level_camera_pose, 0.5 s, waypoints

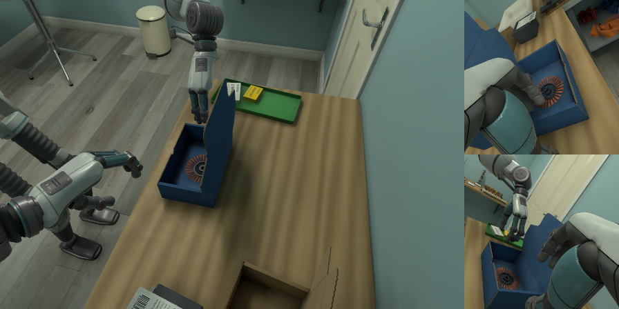R -238 510 326, 33 86 39, 56 -51 66, 59, tips 21 18 153, 30 98 154, 6 98 155. L -87 606 673, 5 100 -2, 3 2 100, 74, tips 21 -11 153, 30 -106 155, 6 -105 154. Base. Camera 1529, 0 78 63, 100 0 0
R441628332533586539556449566059t500500500i500500500m500500500 L478652418505600498503502600074t500500500i500500500m500500500 B500500500

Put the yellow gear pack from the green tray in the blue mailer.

L494652447503600500447501585073t500499500i500501500
